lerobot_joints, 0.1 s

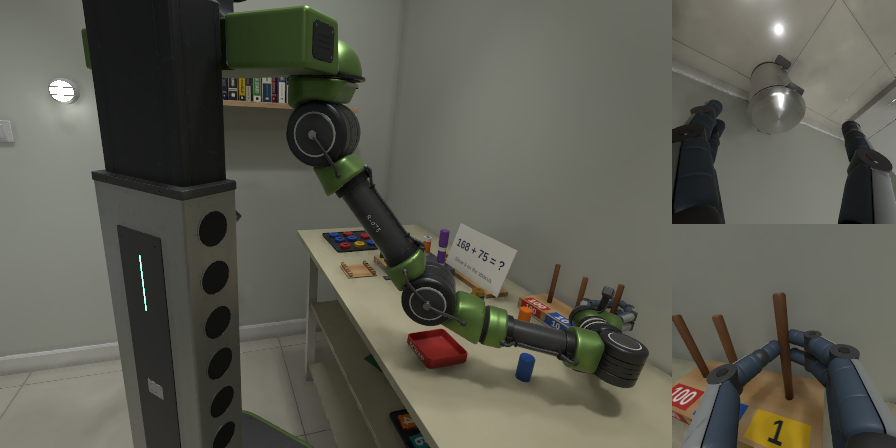R joints 78 33 53 90 -94 -4, 433 -806 892, 92 -40 0, -40 -92 0, 5, tips 0 -11 145, 12 11 146, -12 11 146. L joints 32 29 51 -46 -109 -46, 442 584 643, -15 26 -96, -95 23 21, 126, tips 0 75 145, 12 -74 147, -12 -74 147. Torso joints 506. Base. Camera -537 -591 1292, 84 46 -30, 49 -87 5
{"right_j1.pos": 78.1, "right_j2.pos": 32.7, "right_j3.pos": 53.4, "right_j4.pos": 89.6, "right_j5.pos": -94.4, "right_j6.pos": -4.0, "right_grip.pos": 4, "right_thumb_x.pos": 0.0, "right_thumb_y.pos": -10.8, "right_thumb_z.pos": 144.5, "right_index_x.pos": 11.5, "right_index_y.pos": 11.0, "right_index_z.pos": 146.4, "right_middle_x.pos": -11.5, "right_middle_y.pos": 11.0, "right_middle_z.pos": 146.3, "left_j1.pos": 32.2, "left_j2.pos": 28.9, "left_j3.pos": 51.3, "left_j4.pos": -45.7, "left_j5.pos": -108.8, "left_j6.pos": -46.4, "left_grip.pos": 100, "left_thumb_x.pos": 0.0, "left_thumb_y.pos": 75.2, "left_thumb_z.pos": 145.4, "left_index_x.pos": 11.5, "left_index_y.pos": -74.1, "left_index_z.pos": 146.5, "left_middle_x.pos": -11.5, "left_middle_y.pos": -74.1, "left_middle_z.pos": 146.5, "t1.pos": 506.2, "forward.pos": 0.0, "left.pos": 0.0, "turn_left.pos": 0.0}

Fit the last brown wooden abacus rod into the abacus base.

{"right_j1.pos": 78.0, "right_j2.pos": 33.3, "right_j3.pos": 50.0, "right_j4.pos": 89.2, "right_j5.pos": -94.3, "right_j6.pos": -6.4, "right_grip.pos": 0, "right_thumb_x.pos": 0.0, "right_thumb_y.pos": 16.6, "right_thumb_z.pos": 128.5, "right_index_x.pos": 11.5, "right_index_y.pos": -17.2, "right_index_z.pos": 129.9, "right_middle_x.pos": -11.5, "right_middle_y.pos": -17.2, "right_middle_z.pos": 129.8, "left_j1.pos": 32.1, "left_j2.pos": 28.9, "left_j3.pos": 51.4, "left_j4.pos": -45.7, "left_j5.pos": -108.9, "left_j6.pos": -46.4, "left_grip.pos": 100, "left_thumb_x.pos": 0.0, "left_thumb_y.pos": 75.2, "left_thumb_z.pos": 145.4, "left_index_x.pos": 11.5, "left_index_y.pos": -74.1, "left_index_z.pos": 146.5, "left_middle_x.pos": -11.5, "left_middle_y.pos": -74.1, "left_middle_z.pos": 146.5, "t1.pos": 505.9, "forward.pos": 0.0, "left.pos": 0.0, "turn_left.pos": 0.0}
